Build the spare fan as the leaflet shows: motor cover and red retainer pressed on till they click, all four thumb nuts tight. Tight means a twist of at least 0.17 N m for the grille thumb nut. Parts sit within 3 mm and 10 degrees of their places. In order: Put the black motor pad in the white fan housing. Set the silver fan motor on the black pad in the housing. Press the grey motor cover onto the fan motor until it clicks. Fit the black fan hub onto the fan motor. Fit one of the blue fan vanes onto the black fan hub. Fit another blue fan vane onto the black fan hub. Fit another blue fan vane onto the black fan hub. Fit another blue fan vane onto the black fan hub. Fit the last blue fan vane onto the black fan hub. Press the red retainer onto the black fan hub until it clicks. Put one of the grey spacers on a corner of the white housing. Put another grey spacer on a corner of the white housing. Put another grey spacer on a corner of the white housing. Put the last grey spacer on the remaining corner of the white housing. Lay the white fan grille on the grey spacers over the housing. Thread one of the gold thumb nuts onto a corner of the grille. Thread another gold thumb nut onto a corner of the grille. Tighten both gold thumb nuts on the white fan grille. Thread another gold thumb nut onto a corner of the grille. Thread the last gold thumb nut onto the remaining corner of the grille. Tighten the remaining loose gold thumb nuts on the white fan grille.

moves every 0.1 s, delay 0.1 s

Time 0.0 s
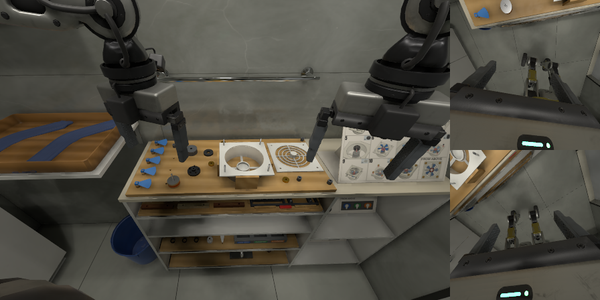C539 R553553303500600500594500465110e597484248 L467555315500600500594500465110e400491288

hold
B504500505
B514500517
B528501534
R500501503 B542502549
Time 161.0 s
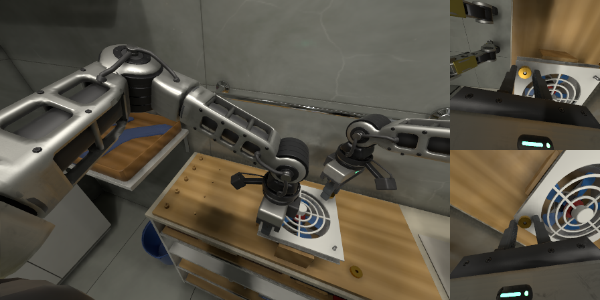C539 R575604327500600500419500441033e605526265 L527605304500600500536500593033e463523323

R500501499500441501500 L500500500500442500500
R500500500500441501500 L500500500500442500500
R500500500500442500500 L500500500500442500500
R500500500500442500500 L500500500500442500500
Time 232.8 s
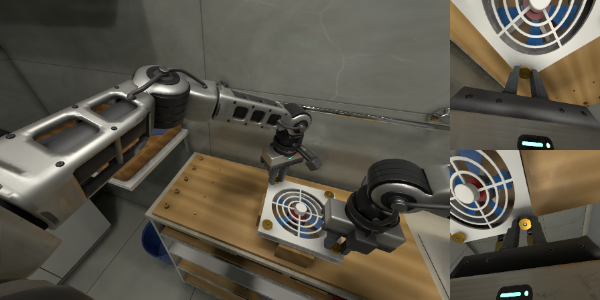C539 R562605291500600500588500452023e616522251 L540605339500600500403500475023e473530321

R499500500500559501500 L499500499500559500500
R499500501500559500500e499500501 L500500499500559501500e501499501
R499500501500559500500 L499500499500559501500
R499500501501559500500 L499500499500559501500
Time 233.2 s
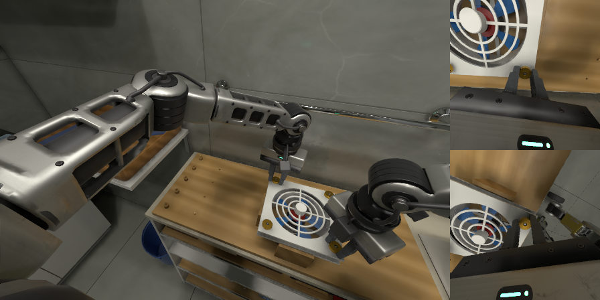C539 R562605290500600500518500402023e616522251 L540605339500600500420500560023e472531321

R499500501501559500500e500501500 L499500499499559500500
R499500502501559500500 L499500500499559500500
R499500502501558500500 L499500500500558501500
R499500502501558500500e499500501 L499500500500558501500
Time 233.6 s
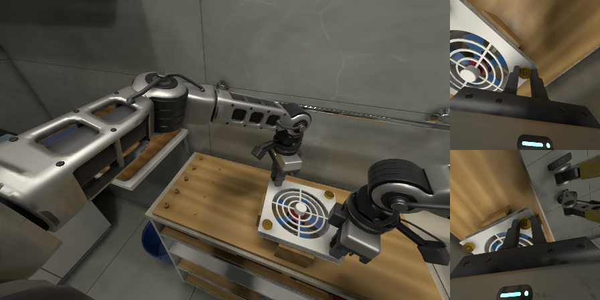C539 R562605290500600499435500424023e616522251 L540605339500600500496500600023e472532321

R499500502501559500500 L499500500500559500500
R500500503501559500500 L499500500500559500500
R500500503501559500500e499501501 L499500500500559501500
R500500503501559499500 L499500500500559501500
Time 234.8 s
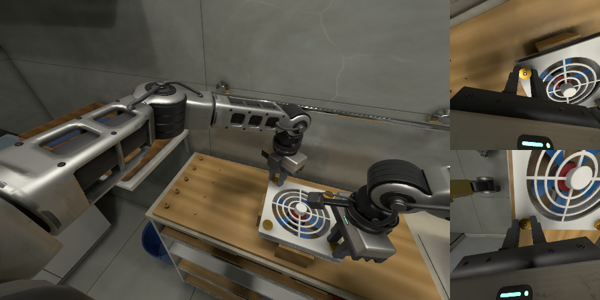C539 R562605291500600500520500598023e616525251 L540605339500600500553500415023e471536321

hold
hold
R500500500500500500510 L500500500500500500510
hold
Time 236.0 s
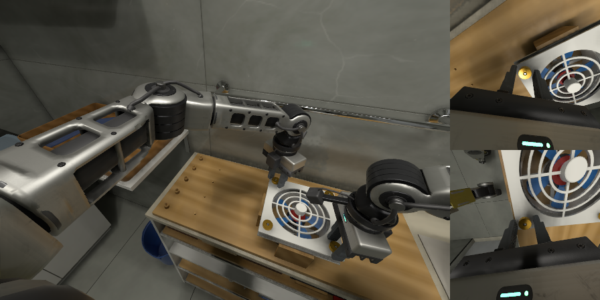C539 R562605291500600500515500599033e616525251 L540605339500600500556500417033e471536321

R500500500500442500500 L500500500500442500500e503495500
R500500500500442500500 L500500500500441500500
R500500500500442500500e500497500 L500499500500441500500
R500500500500441500500 L500499500500442500500
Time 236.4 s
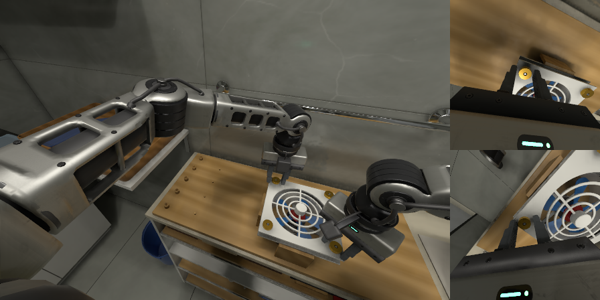C539 R562605291500600500435500576033e616524251 L540605339500600500599500489033e472534321

R500500500500441500500 L500500500500442500500
R500500500500442500500e501498499 L501500500500442500500
R500500500500442500500 L501500500500442500500
R500500500500442500500 L500499500500442500500
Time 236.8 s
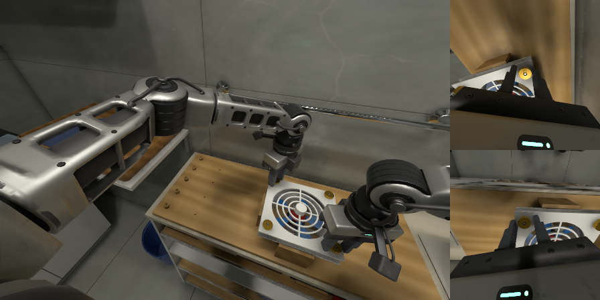C539 R562605291500600500400500498033e616523251 L540605339500600500572500570033e472534321

R500500500500442500500e501497499 L500500500500442500500
R500500500500442500500 L500500500500442500500
R500500500500441500500 L500500500501441500500
R500500500500441500500 L500500500501441500500
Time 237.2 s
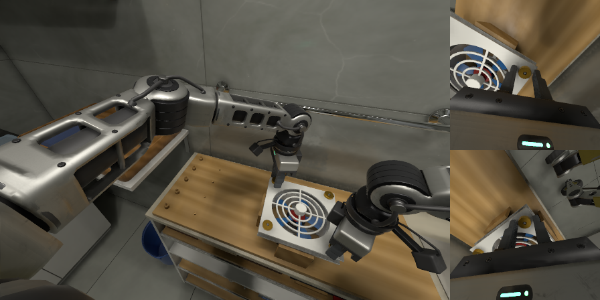C539 R562606291500600500438501422033e616523251 L540605339500600500492500600033e473533321

R500500500500442500500e498497501 L500500500500442500500
R500500500500442500500 L500500500500442500500e502495499
R500500500500442500500 L500500500500442500500
R500500500500442500500 L500499500500442500500
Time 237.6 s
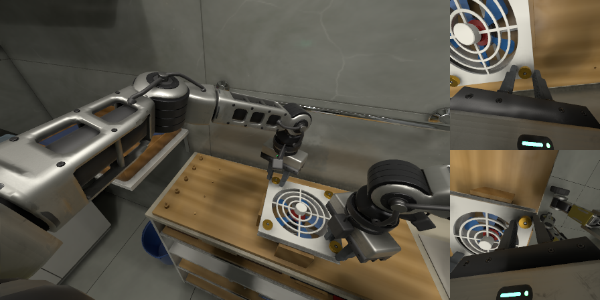C539 R562605291500600500521500402033e616522251 L540605339500600500418500557033e473532321

R500500500500442500500 L500500500500442500500
R500500500500442500500 L500500500500441500500
R500500500500441499500 L500500500500441500500
R500500500500441499500e499497501 L500500500500442500500
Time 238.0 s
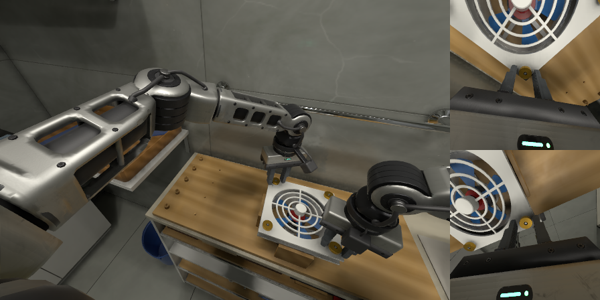C539 R562606291499600500588501453033e616523251 L540606339500600500404500473033e473531321

R500500500499444500500 L500500500500444500500e502492498
R500500500499454500500 L500500500500454500500
R500499500500467500486 L500499500500467500486
R500500500500482500500 L500500500500482500500
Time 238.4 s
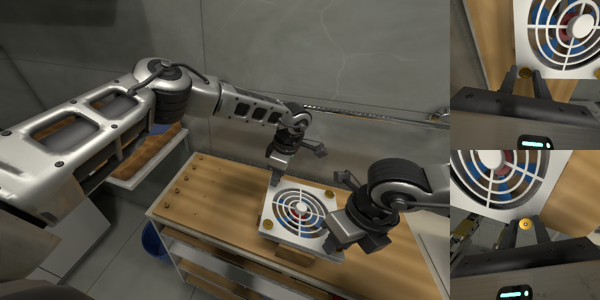C539 R562605291500600499595500532033e616521251 L540604339500600500452500412033e474527320

L500500500
hold
hold
hold
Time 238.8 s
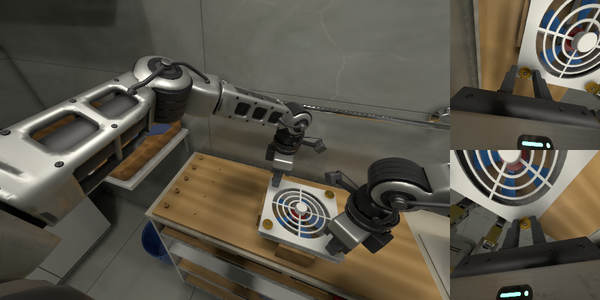C539 R562605291500600500589500546023e616522251 L540604339500600500467500406031e474526320

R500500500500502500500 L500500500500502500500
R500500500500510500500e499497501 L500500500500510500500
R500500500500521500500 L500500500500521500500
R500500500500537500500 L500500500500537500500
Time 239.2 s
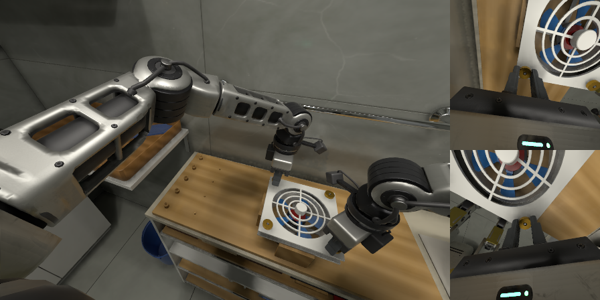C539 R562605291500600500591500541023e615521251 L540605339500600500461500408023e474527320

R500500500500551500500 L500500500500551500500
R500500500500557500500e500499500 L500500500500557500500
R499500500500559500500 L500500500500559500500
R499500500500559500500 L500500500500559500500
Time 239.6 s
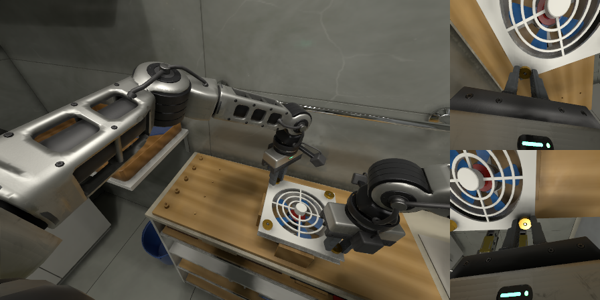C539 R562605291500600500596500473023e616522251 L540605339500600500411500454023e474529321

R499500500500559500500 L500500500500559500500
R500500501500559500500e500499500 L499500500500559500500
R499500501501559500500 L500500500500559500500
R499500501501559500500 L500500500500559500500
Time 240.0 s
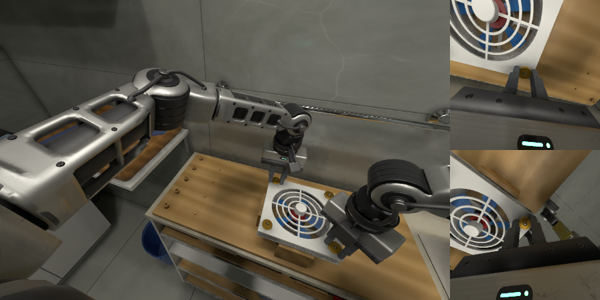C539 R562605290500600500540500408023e616522251 L540605339500600500408500540023e473531321

R499500501500558500500e499501501 L500500500500559500500
R499500501500558500500 L500500500500559500500
R499500502501559500500 L500500500500559500500
R499500502501559500500e501501500 L500500500500559500500
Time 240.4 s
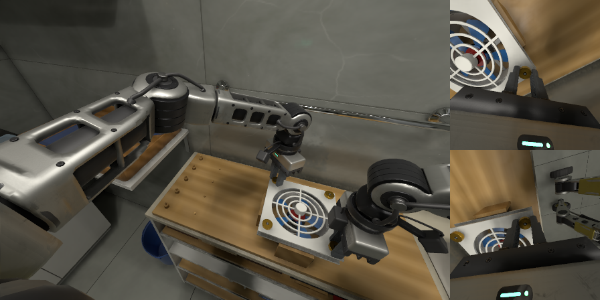C539 R562605290500600499454500411023e616522251 L540605339500600500473500596023e472532321

R499501502501559500500 L500500500500559500500
R500501502501559500500e500500500 L500500500500559500500
R500501502501559500500 L500500500500558500500
R500501502501559500500 L500500500500558500500
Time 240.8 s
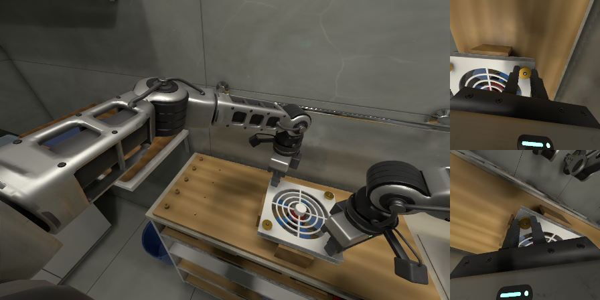C539 R562606290500600499402500479023e616523251 L540606339500600500558500581023e472534321

R500501502501559500500e500501500 L500500500500559500500
R500501502500559499500 L500500500500559500500
R501501502500558499500 L499500500500559500500
R501501502501558500500e501501499 L499500500500559500500
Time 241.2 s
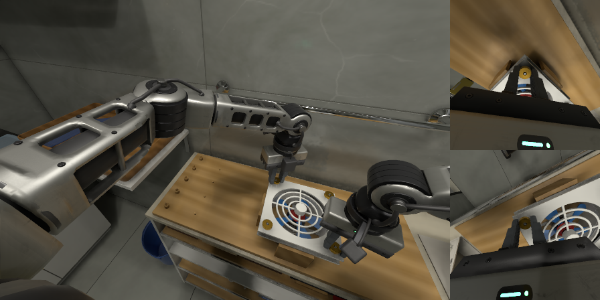C539 R562605290500600499422500563023e616524251 L540605339500600500600500507023e472535321

R501501502501559500500 L500501500500559500500
R501500502500559500500 L500501500500559501500
R501500501500555500500e501501499 L500501500500555501500
R501500501500535499500 L500500500500534500500
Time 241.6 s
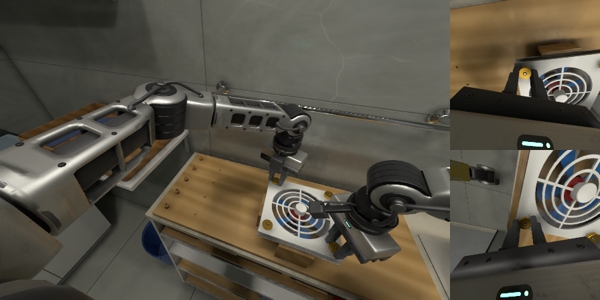C539 R562606290500600500499500600023e617525251 L540605339500600500568500427023e472536321

L500500500500512500500
hold
hold
R501500501500500500510 L500500500500500500510
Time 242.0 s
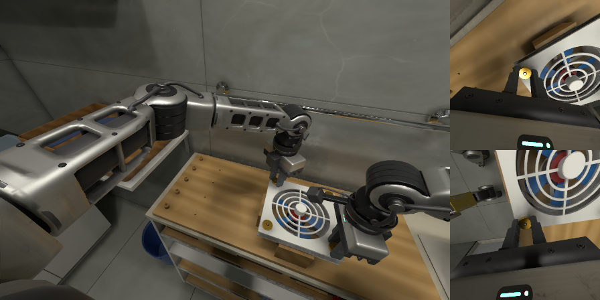C539 R562606290500600500529500596023e616525251 L540606339500600500543500410023e472536321

hold
hold
hold
R500500500500496500500 L500500500500496500500
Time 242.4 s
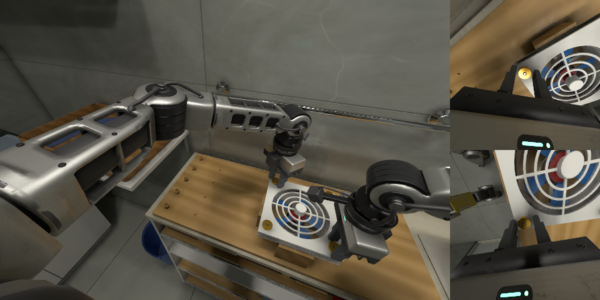C539 R562606291500600500530500596033e616525251 L540606339500600500543500410033e472536321

R500500500500475500500 L500500500500475500500
R500500500500454500500 L500500500500454500500
R500500500500444500500e500497500 L500500500500444500500
R500500500500442500500 L500500500500442500500e502495500
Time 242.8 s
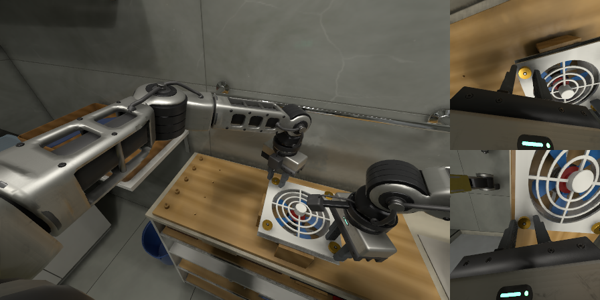C539 R562606291500600500494500600033e616525251 L540606339500600500572500430033e472536321

R499500500500441500500 L500500500500442500500
R500501499500442500500e500498500 L500500500500442500500
R500500500500442500500 L500500500500441500500
R500500500500441500500 L499500500500441500500
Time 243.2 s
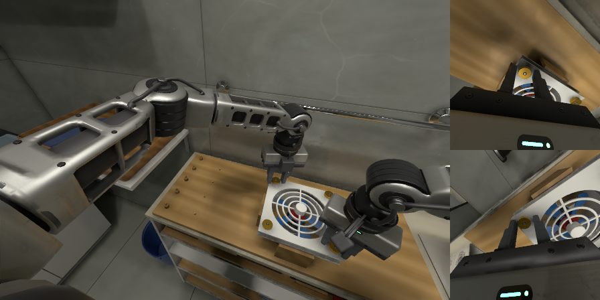C539 R562605291500600500420500559033e616524251 L540605339500600500599500511033e472534321

R500500500500442500500e501498499 L500500500500442500500
R500500500500442500500 L500500500500442500500
R500500500500442500500 L500500499500442500500
R500500500500442500500e501498499 L500500499500442500500
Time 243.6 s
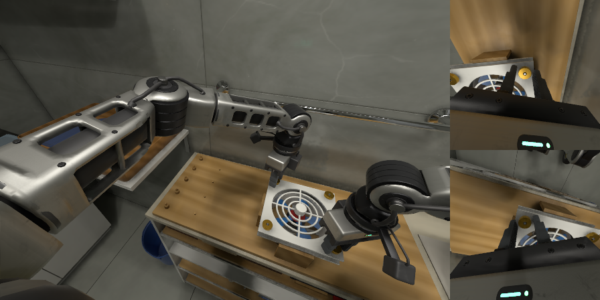C539 R562606291500600500403500476033e616523251 L540605339500600500555500584033e472534321

R500500500500441500500 L500500500500442500500
R500500500500441500500 L500500500501441500500
R500500500500442500500e498497501 L500500500501441500500
R500500500500442500500 L500500500500442500500
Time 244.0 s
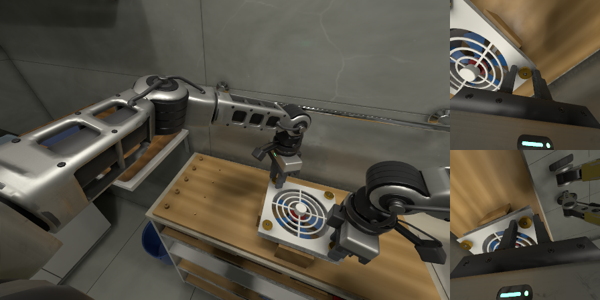C539 R562606291500600500457500410033e616524251 L540606339500600500470500596033e472533321

R500500500500442500500 L500500501500442500500
R500500500499442500500e502501499 L500500501500442500500e502493499
R500500500499442500500e498498502 L500500500500442500500
R500500500500441500500 L500500500500442500500
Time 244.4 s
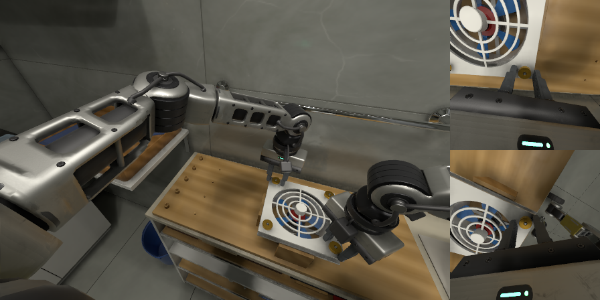C539 R562606291500600500542500409033e616523251 L540606339500600500408500538033e473531321

R500500500500441500500 L500500500500442500500
R500500500500442500500e499498501 L500499500500441500500
R500500500500442500500 L500500499500441500500
R500500500500444500500 L500500500500444500500
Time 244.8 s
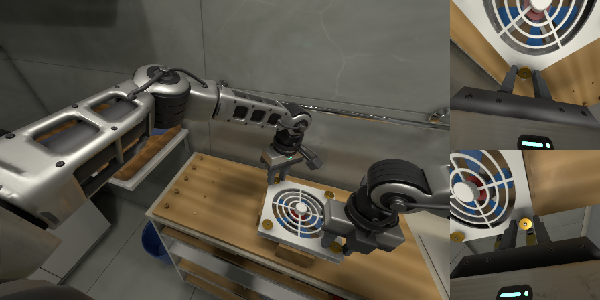C539 R562605291500600500597500475033e615522251 L540605339500600500412500453033e473529321

R500500500500454500500 L500500500500454500500
R500500500500467500480 L500500500500467500480
R500500500500482500500e499497501 L500500500500482500500
hold
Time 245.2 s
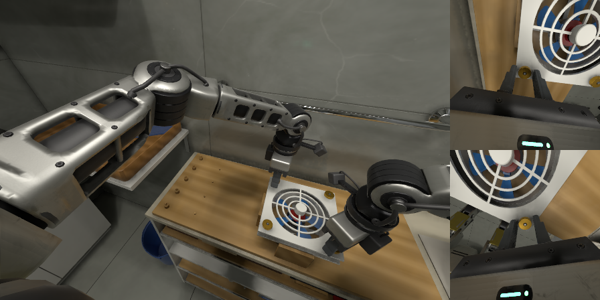C539 R562605291500600500591500542031e616522251 L540605339500600500462500408023e474528320

hold
R500500500500502500500 L500500500500502500500
R500500500500509500500 L500500500500510500500
R500500500500520500500 L500500500500520500500
